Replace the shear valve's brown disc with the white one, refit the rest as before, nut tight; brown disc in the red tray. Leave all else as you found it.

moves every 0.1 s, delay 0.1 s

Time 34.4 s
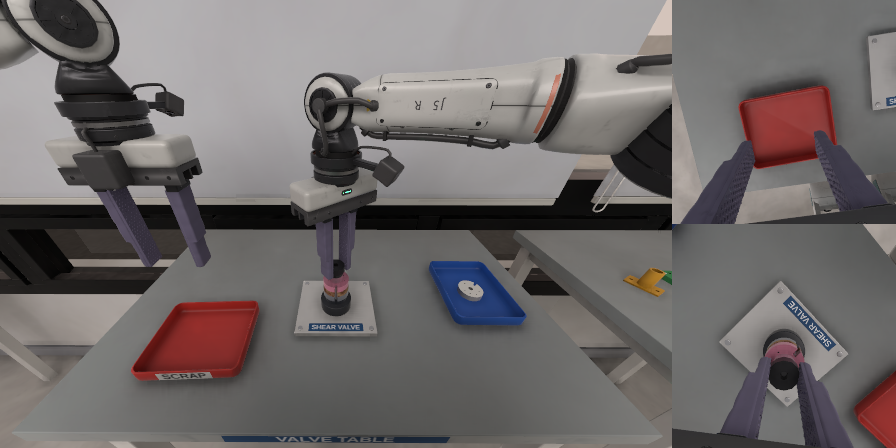C531 R500570328500600500427500431029e565504290 L441555316500600500600500499065e389497263

R500498501500446499500
R500498501500446499500
R500498501500447499500
R500498500500447500500e499504502
R500498500500447500500
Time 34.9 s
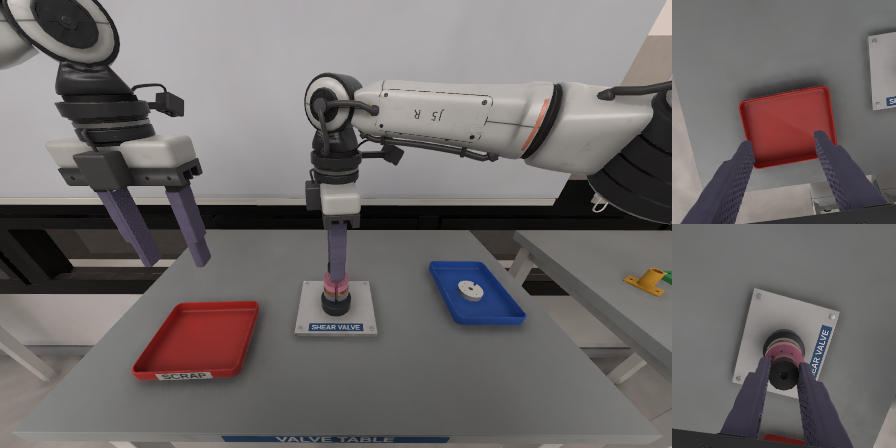C531 R500570328500600500521500402029e566510293 L441555316500600500600500499065e389497263

R500498500500446500500
R500498500500446500500
R500498500500447500500
R500498500500447500500
R500498500500446500500
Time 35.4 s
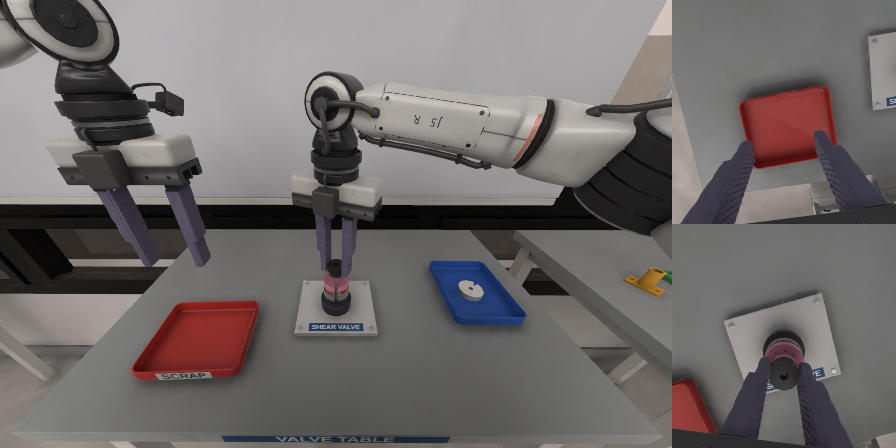C531 R500570328500600500595500468029e566514294 L441554316500600500600500499065e389497263

R500498500500446500500
R500498500500447500500e499502501
R500498500500451500500
R500498500500469500500
hold
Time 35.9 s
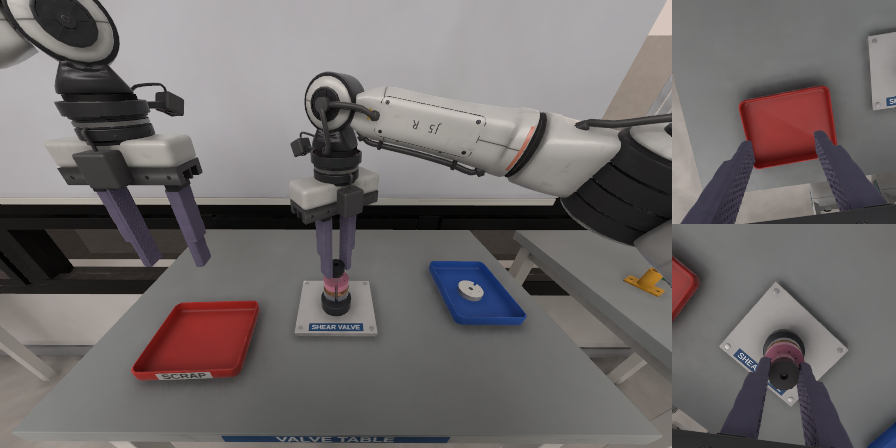C531 R500570328500600500578500562029e566517296 L441555316500600500600500499065e389497263

hold
hold
R500498500501500500512
hold
hold
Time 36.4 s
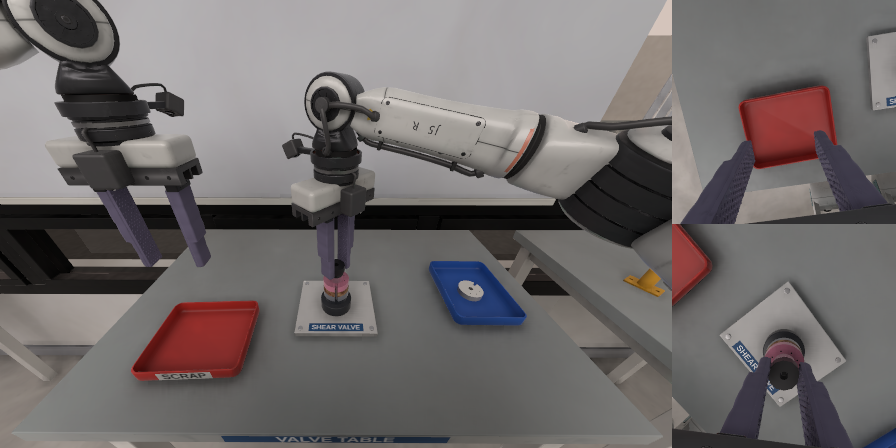C531 R500570328500600500572500569031e566517296 L441555316500600500600500499065e389497262

hold
R500501500500512499500
R500501500500534500500
R500501500500549500500
R500500500500553500500
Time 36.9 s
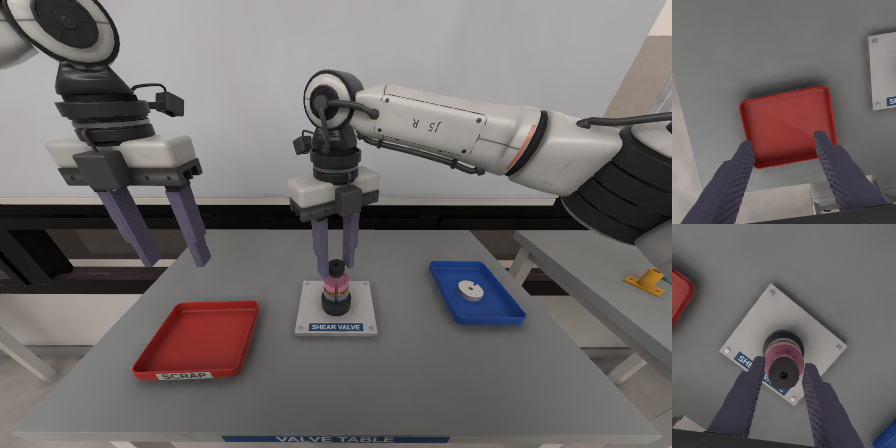C531 R500569328500600501591499541041e566516296 L441555316500600500600500499065e389497263

R500500500500553500500
R500500500500553501500e501491497
R500500499500553501500
R500500500500553500500
R500501500500554500500
